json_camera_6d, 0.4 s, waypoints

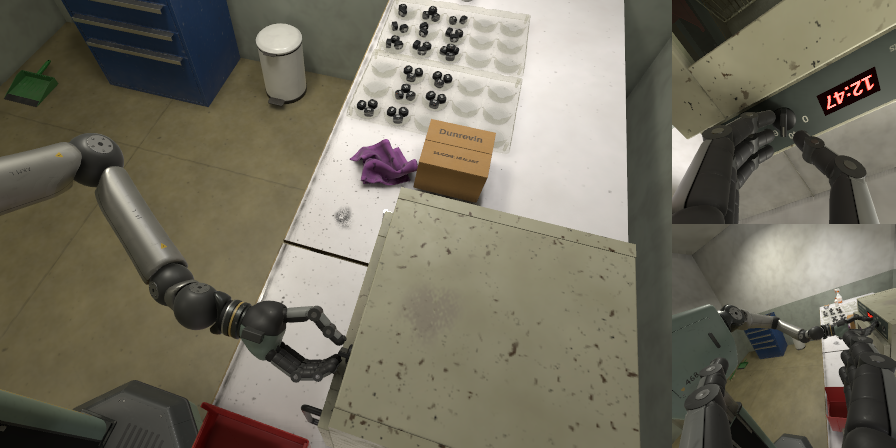R -358 405 326, 2 -82 57, 97 16 20, 126, tips 0 -75 145, 23 74 147, 0 74 147, -23 74 147. L -7 197 687, 95 26 -17, 26 -96 -6, 21, tips 0 20 145, 23 -19 147, 0 -19 147, -23 -18 147. Camera 1084, -2 -52 -86
{"right": {"position": [-0.358, 0.405, 0.326], "rotation": [0.257, -0.551, -0.794, 0.966, 0.165, 0.198], "gripper": 0.126, "thumb": [0.000, -0.075, 0.145], "index": [0.023, 0.074, 0.147], "middle": [0.000, 0.074, 0.147], "ring": [-0.023, 0.074, 0.147]}, "left": {"position": [-0.007, 0.197, 0.687], "rotation": [0.181, -0.015, 0.983, 0.257, -0.964, -0.062], "gripper": 0.021, "thumb": [0.000, 0.020, 0.145], "index": [0.023, -0.019, 0.147], "middle": [0.000, -0.019, 0.147], "ring": [-0.023, -0.018, 0.147]}}

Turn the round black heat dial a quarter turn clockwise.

{"right": {"position": [-0.358, 0.404, 0.326], "rotation": [0.256, -0.551, -0.794, 0.967, 0.164, 0.197], "gripper": 0.126, "thumb": [0.000, -0.075, 0.145], "index": [0.023, 0.074, 0.147], "middle": [0.000, 0.074, 0.147], "ring": [-0.023, 0.074, 0.147]}, "left": {"position": [-0.067, 0.183, 0.701], "rotation": [0.181, -0.015, 0.983, 0.256, -0.965, -0.062], "gripper": 0.046, "thumb": [0.000, 0.034, 0.145], "index": [0.023, -0.032, 0.147], "middle": [0.000, -0.032, 0.147], "ring": [-0.023, -0.033, 0.147]}}
